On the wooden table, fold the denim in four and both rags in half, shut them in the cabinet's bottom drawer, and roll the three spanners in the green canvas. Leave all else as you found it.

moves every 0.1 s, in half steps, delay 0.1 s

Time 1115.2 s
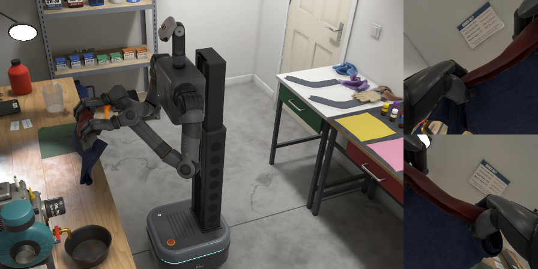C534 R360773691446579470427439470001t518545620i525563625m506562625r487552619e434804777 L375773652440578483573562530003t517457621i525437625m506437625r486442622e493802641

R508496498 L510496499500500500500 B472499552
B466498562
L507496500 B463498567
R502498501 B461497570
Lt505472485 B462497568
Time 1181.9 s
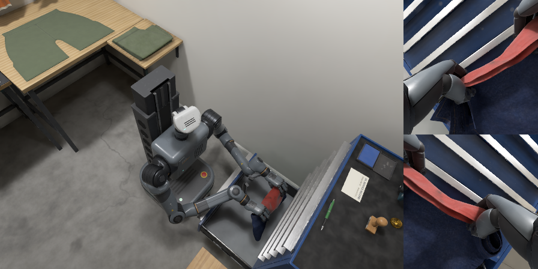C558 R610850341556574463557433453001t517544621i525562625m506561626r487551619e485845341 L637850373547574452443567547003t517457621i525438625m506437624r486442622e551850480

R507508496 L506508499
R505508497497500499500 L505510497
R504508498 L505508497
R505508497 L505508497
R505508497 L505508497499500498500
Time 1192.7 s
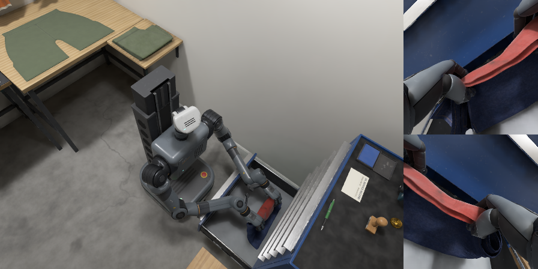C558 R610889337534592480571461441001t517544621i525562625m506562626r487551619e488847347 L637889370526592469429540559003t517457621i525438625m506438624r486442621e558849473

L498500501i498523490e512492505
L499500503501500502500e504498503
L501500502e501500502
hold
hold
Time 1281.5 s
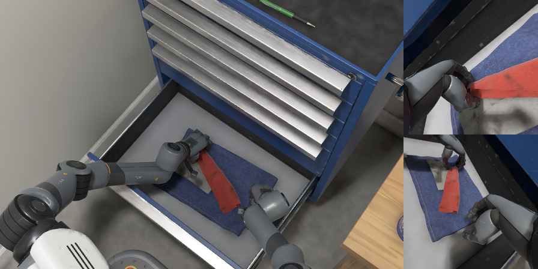C566 R524906362487596475497525597030t516524623i526570625m506570625r485571621e538792286 L480923416503600504438505421042t517482624i526424625m506424625r485425621e401823360

Lt500497500i500505500m500505500r500505500
L502498504t499499501i500504500m500504500r500504500
Lm500504500
L504500503t500498500i500501500m500501500r500503500
L504500503t501485496i499508498m500505499r500505500
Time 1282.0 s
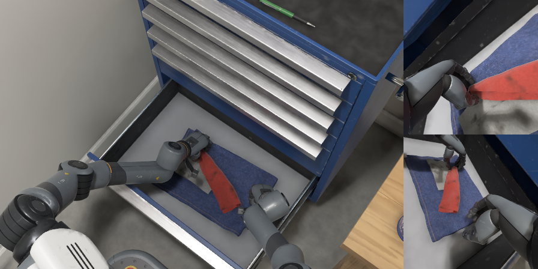C566 R524906362487596475497525597030t516524623i526570625m506570625r485571621e538792286 L481922417503600504438505422027t517475624i525432624m506431624r486432621e402822360

L503500505t503474491i499515496m500508497
L502500504t502479493i499513497m500507498r500504500
Lt501492498i500505499r500503500
L501500502t500496499i500505499m500503500r500503500
L502500504t502485494i499512496m500506499r500503500
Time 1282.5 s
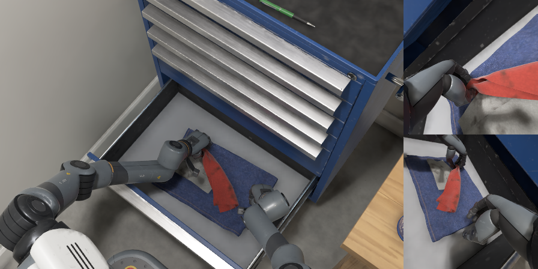C566 R524906362487596475497525597030t516524623i526570625m506570625r485571621e538792286 L481922418503600504438505422002t518458619i525441623m506438622r486438621e403822360

L504498503t503481491i499515494m500508498r500503500
L504498503t502482492i499514495r500503500
L502498504t502485493i499513495r500503500
L502500504t501488495i499512496m500505499r500503500
L504500503t501491497i499510497m500504499
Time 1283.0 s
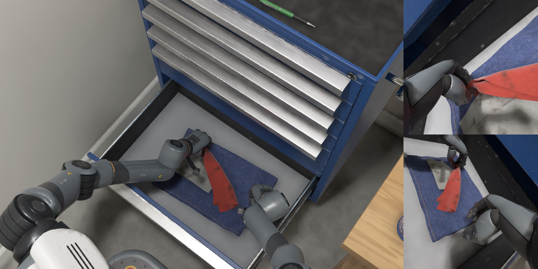C566 R524906362487596475497525597030t516524623i526570625m506570625r485571621e538792286 L482922419503600504438505421000t518457620i525441624m506441623r487443621e405822360

L504498503t500494499i499509498m500503500
L502498504t500496500i499507498m500502500r500501500
Lt500499500i500506498r500502500
Lt500501501i500505499
Lt499502501i500504499m500502500r500502500
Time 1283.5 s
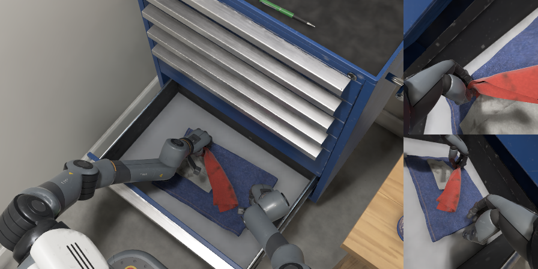C566 R524906362487596475497525597030t516524623i526570625m506570625r485571621e538792286 L483922420503600504438505422001t518459621i525441624m506441624r487445621e406822360

Lt499503501i500503500m500501500
Li500501500
Lt500502501r500501500
hold
hold
hold
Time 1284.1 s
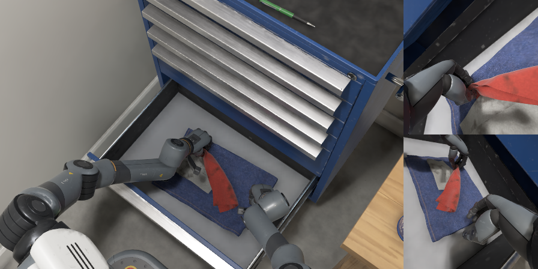C566 R524906362487596475497525597030t516524623i526570625m506570625r485571621e538792286 L483922420503600504438505421004t517464623i524443624m506443624r487448621e406822360

Lr500501500
Lt500495499i500503499m500502500
Lt502483493i499510496m500505498
Lt504472487i499517493m500509496
Lt505467483i498519491m500510495
hold
Li498520491r500501500
Lm500509496
Lt505468483
Li498521490m500510496r500501500
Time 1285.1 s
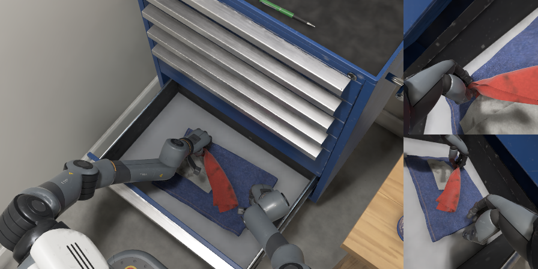C566 R524906362487596475497525597030t516524623i526570625m506570625r485571621e538792286 L483922420503600504438505421000t517461623i524444624m506446623r487450621e406822360

hold
Lt505467483
Lt505467482r500501500
Li498522490
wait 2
L503494501t505466482
L504486503496500502500m500510495
L505484502
L504484500496500502500
L503484501495500503500
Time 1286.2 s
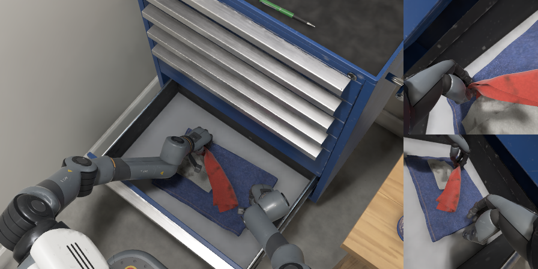C566 R524906362487596475497525597030t516524623i526570625m506570625r485571621e538792286 L483920420502600503438504421000t517461623i524444625m506446624r487451621e405820362

L504484500496500504500
L507484501495500503500
L509482500494500501500
L507480501494500501500
L508482498495500503500
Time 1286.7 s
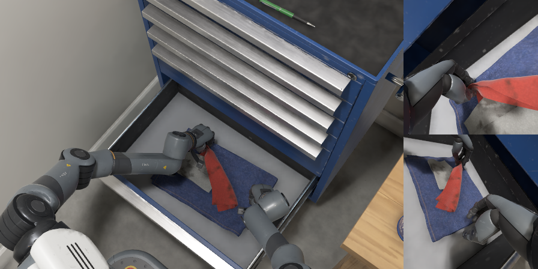C566 R524906362487596475497525597030t516524623i526570625m506570625r485571621e538792286 L485916420500600498438499421000t517461623i524444625m506446624r487451621e404817367

L511482499495500503500e504480518
L510482502494500501500e504480518
L509480500494500501500e504482516
L508482498494500501500
L509482500494500501500
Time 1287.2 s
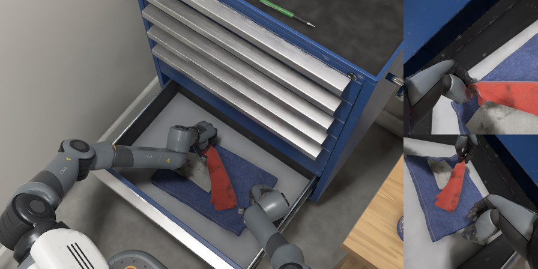C566 R524906362487596475497525597030t516524623i526570625m506570625r485571621e538792286 L487910419499600492438493422000t517461623i524445625m506446624r487451621e404811372

L509484500494500501500
L506488499
hold
hold
hold
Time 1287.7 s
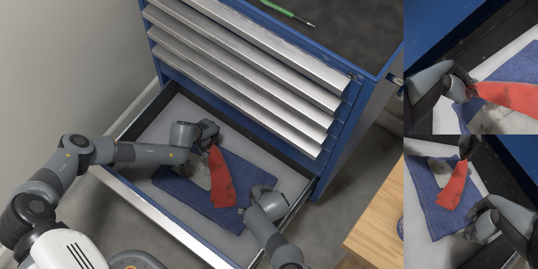C566 R524906362487596475497525597030t516524623i526570625m506570625r485571621e538792286 L489907419498599489438490422000t517461623i524445625m506446624r487451621e404809373

L500500500
L503494496498500501500
L505482488
L508474485496500502500
L507474483
L512472483496498502500
L510472484496498504500
